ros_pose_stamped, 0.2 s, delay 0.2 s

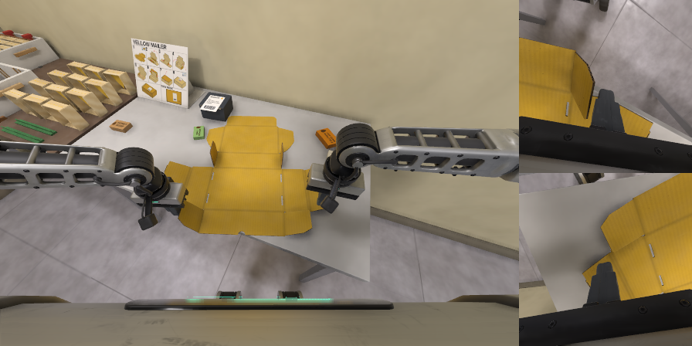R 329 -168 110, 0 0 -100, 25 97 0, 0. L 322 242 59, 0 0 -100, 4 100 0, 0. Base. Head 0 54. Camera 113 0 540, 58 0 -81, 0 -100 0
right_pose: {position: {x: 0.3286, y: -0.1682, z: 0.1102}, orientation: {x: 0.127, y: 0.992, z: -0.002, w: 0.000}}
right_gripper: {position: 0.0000}
left_pose: {position: {x: 0.3223, y: 0.2422, z: 0.0590}, orientation: {x: -0.019, y: -1.000, z: -0.001, w: 0.001}}
left_gripper: {position: 0.0000}
base: {forward: 0.0000, left: 0.0000, turn_left: 0.000}
head: {pan: -0.002, tilt: 0.948}

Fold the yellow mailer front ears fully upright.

right_pose: {position: {x: 0.3080, y: -0.1758, z: 0.0617}, orientation: {x: 0.020, y: 1.000, z: -0.001, w: 0.002}}
base: {forward: -0.0001, left: 0.0000, turn_left: 0.000}
